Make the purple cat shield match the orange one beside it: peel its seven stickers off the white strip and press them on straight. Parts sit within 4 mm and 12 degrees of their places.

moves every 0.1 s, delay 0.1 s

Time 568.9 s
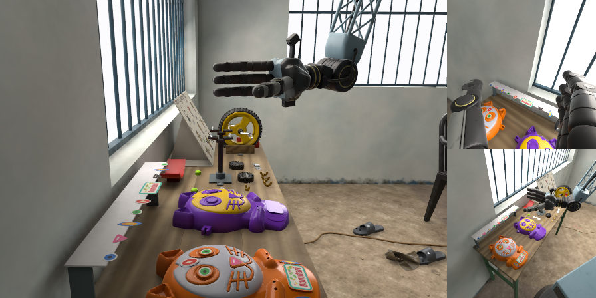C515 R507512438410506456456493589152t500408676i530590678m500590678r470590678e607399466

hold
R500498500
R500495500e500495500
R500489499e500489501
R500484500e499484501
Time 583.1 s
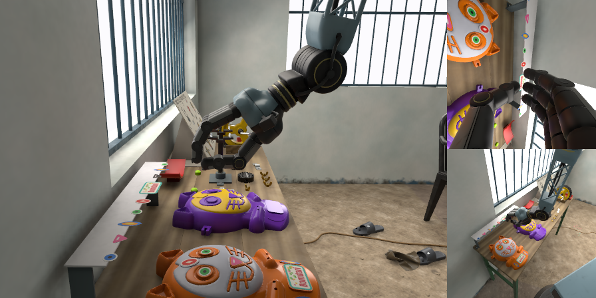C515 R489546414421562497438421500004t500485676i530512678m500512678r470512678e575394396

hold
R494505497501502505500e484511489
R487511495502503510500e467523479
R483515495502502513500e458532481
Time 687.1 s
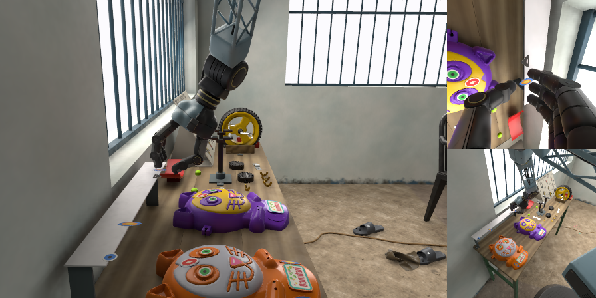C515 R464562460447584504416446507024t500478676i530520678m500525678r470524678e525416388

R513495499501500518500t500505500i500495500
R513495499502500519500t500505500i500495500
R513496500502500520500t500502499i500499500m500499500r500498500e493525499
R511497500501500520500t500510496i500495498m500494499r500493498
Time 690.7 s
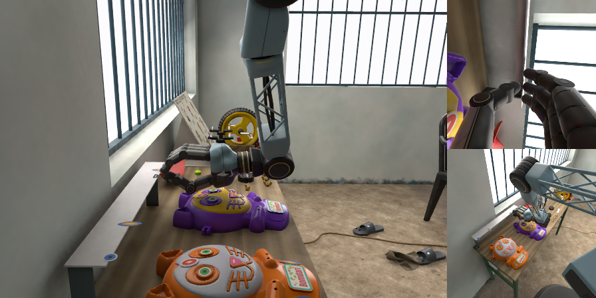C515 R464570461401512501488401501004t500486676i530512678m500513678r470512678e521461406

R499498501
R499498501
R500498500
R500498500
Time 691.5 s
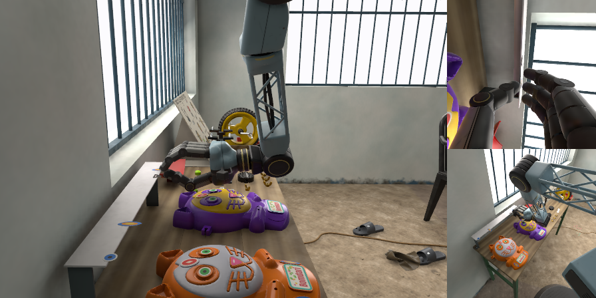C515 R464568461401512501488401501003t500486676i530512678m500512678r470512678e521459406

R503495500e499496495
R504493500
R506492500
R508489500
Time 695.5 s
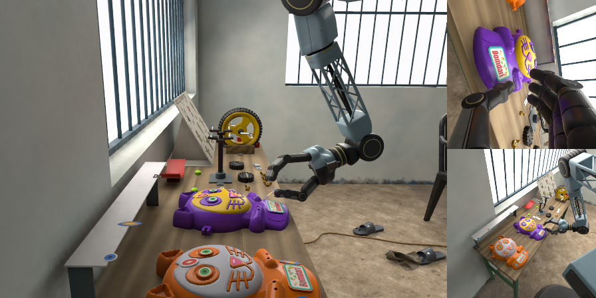C515 R537585476409539484458413527027t500474676i530524678m500525678r470524678e550456469

R498501499501495486500
R498500499501494483500
R498500500501494482500
R497501500501494481500
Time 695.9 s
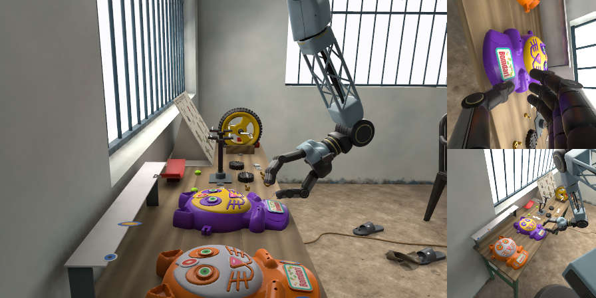C515 R537586476420556478440423522027t500474676i530524678m500525678r470524678e544448462

R497502499501494481500
R497501499501494481500
R497501499501494481500
R496502500501494481500e482489462
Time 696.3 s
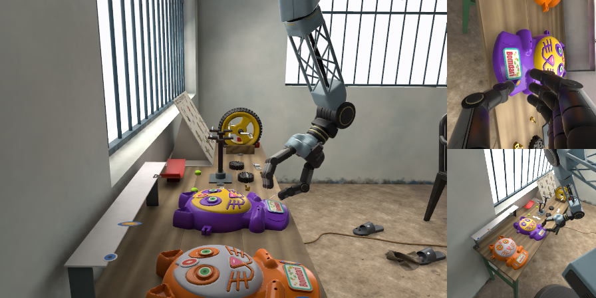C515 R537587476440575473420442515027t500474676i530524678m500525678r470524678e536439449

R496503499501494481500e482494461
R496503498501494481500
R497503498501495483500
R498503499501495485500
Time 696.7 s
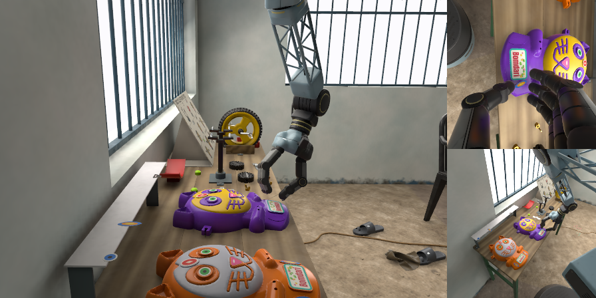C515 R536588475464588470407465508027t500474676i530524678m500525678r470524678e530436434

R498502499501496488500
R498501500501497490500
R500502501501498493500
R500502503
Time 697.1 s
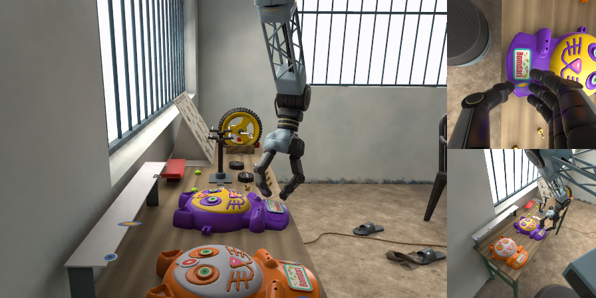C515 R535589475481593469402481502027t500474676i530524678m500525678r470524678e526437425

R501502505500499499500
R502502505
R503502504
R504501502
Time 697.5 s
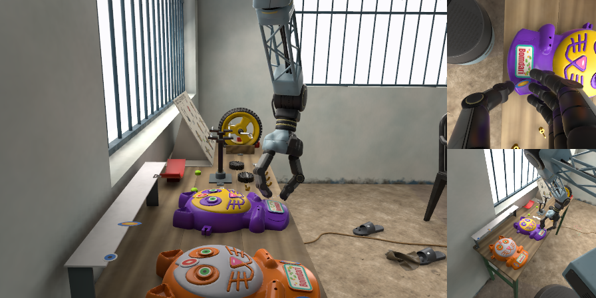C515 R536590477483594469402483501027t500474676i530524678m500525678r470524678e526439424

R504500501
hold
R501500500
hold
hold
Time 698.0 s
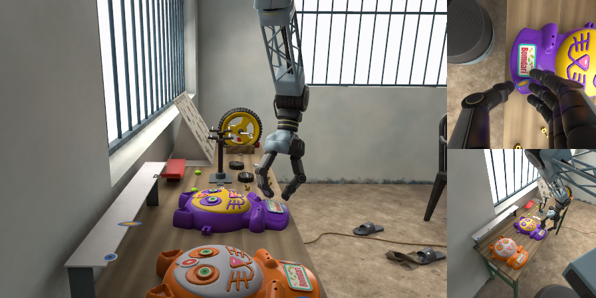C515 R537590477483594469402482501027t500474676i530524678m500525678r470524678e526439425

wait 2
R501500500
R503501500
R504501501
R504501501
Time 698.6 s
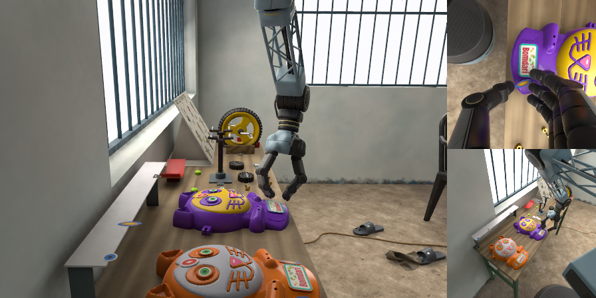C515 R538591477483594469402482501027t500474676i530524678m500525678r470524678e526439426

hold
R501500500
hold
hold
hold
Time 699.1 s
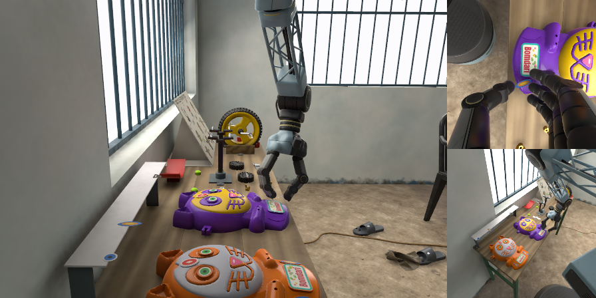C515 R539591477483594469402482501027t500474676i530524678m500525678r470524678e526440426

R499500499
R497499499
R496499499
R497499499
R497499499
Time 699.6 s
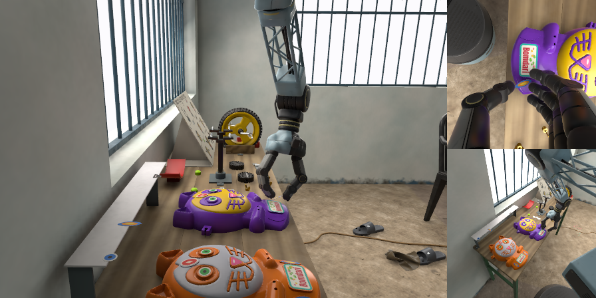C515 R538591477483594469402482501027t500474676i530524678m500525678r470524678e526439426

R497499499
R496499499
R497499499
R498499500
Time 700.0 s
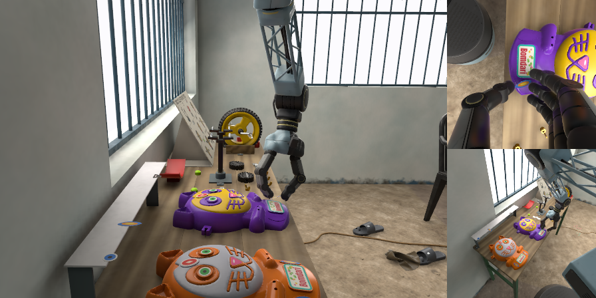C515 R536590476483594469402482501027t500474676i530524678m500525678r470524678e526439425

hold
hold
hold
hold
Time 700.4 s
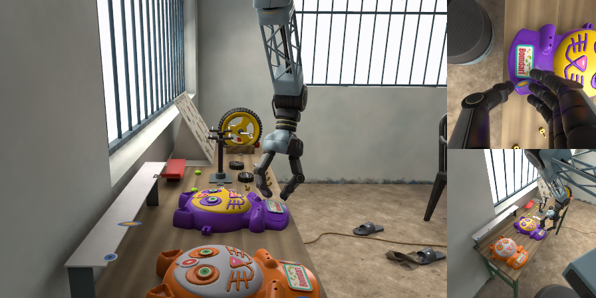C515 R536590476483594469402482501027t500474676i530524678m500525678r470524678e526439425

R501501501
R502501503
R503502503
R503501503
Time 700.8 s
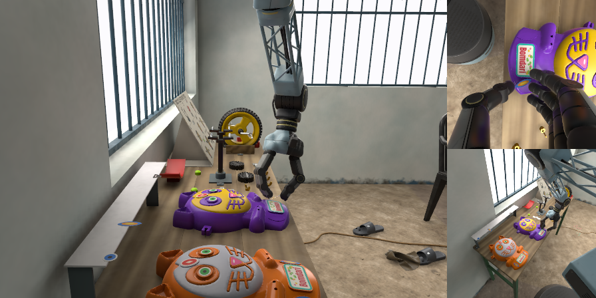C515 R536590477483594469402482501027t500474676i530524678m500525678r470524678e526439425

R503501502
R504501502
R504501501
R503501501
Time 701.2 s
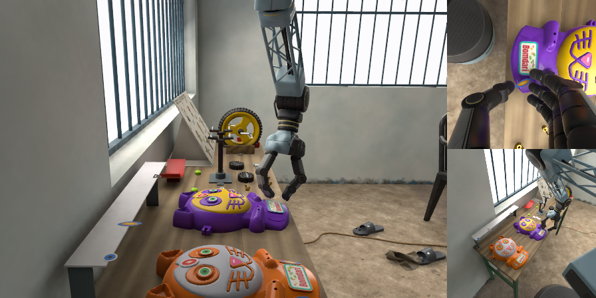C515 R538591478483594469402482501027t500474676i530524678m500525678r470524678e526440427

R503501501
hold
hold
hold
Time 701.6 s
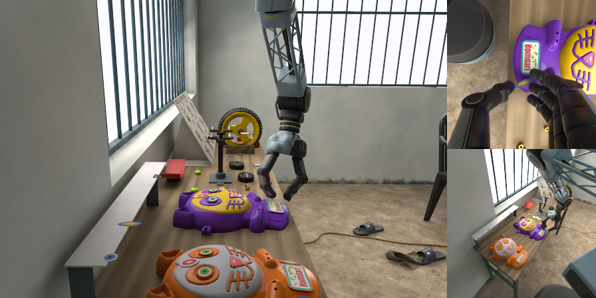C515 R539591478483594469402482501027t500474676i530524678m500525678r470524678e527440427

hold
hold
hold
R499500500
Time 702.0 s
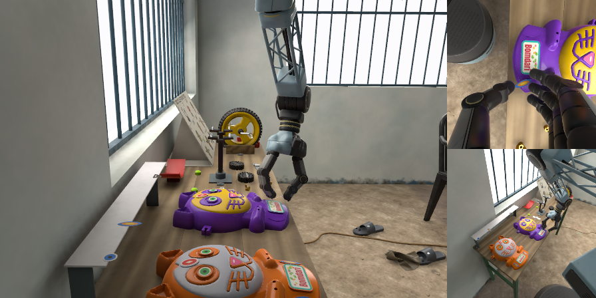C515 R539591478483594469402482501027t500474676i530524678m500525678r470524678e527440427

R498499499
R497499499
R497499499
R496499500
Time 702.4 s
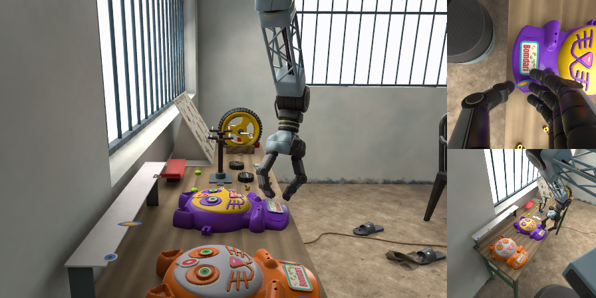C515 R538591478483594469402482501027t500474676i530524678m500525678r470524678e526440427

R497499500
R498500500
hold
hold
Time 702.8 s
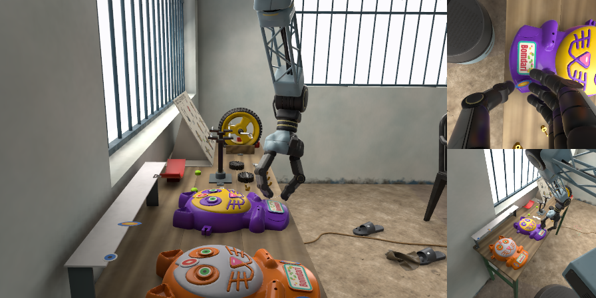C515 R537591478483594469402482501027t500474676i530524678m500525678r470524678e526440426

hold
hold
R499499500
R497499500
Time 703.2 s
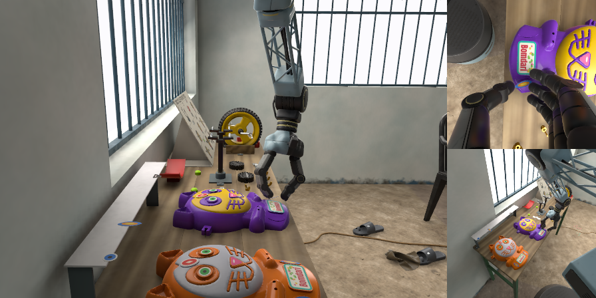C515 R537591478483594469402482501027t500474676i530524678m500525678r470524678e526440426

R496499500
R497500500
R497499500
R497499500
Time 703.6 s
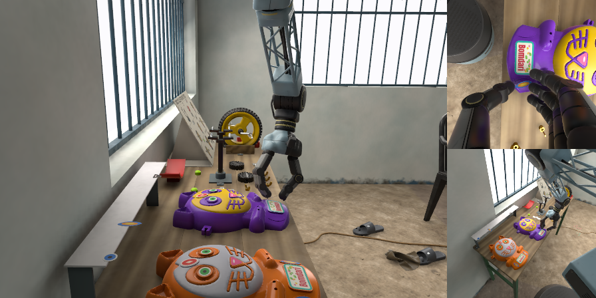C515 R535591478483594469402482501027t500474676i530524678m500525678r470524678e526440426

hold
R499500500
hold
hold
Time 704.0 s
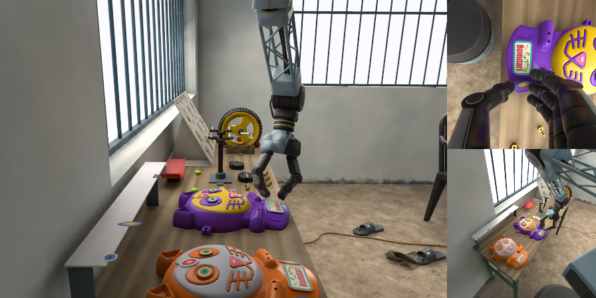C515 R535590478483594469402482501027t500474676i530524678m500525678r470524678e526439426

hold
R501504499
R501508498
R501509498
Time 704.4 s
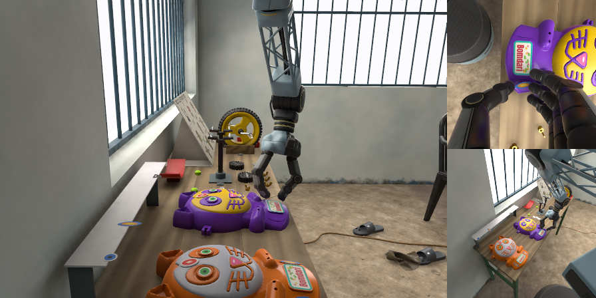C515 R535592478483594469402482501027t500474676i530524678m500525678r470524678e526440426

R501507499t500498500i500502500m500502501r500502500e499507499
R502507499t500497500i500503500m500503501r500503500e498507496
R503507499t500497500i500503500
Rt500498500i500503501m500503502
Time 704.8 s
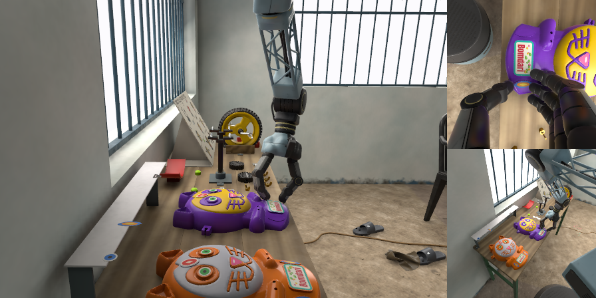C515 R535592478482593469402481501031t500472676i530525677m500526677r470526678e526441426

R502505499
R501501499i500502501
R501498500
R500498500
